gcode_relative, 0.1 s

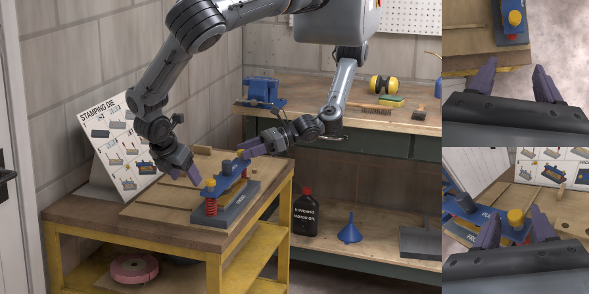R 284 -55 978, 80 53 -29, 55 -83 0, 50. L 300 319 1036, -13 -56 -82, -97 24 0, 60. Base. Camera -415 1792 1710, 36 -87 -34, -92 -38 -1

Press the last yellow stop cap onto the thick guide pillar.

T1 G91 G1 X0.0 Y0.0 Z0.0 A0.0 B0.0 C0.0 S49.8
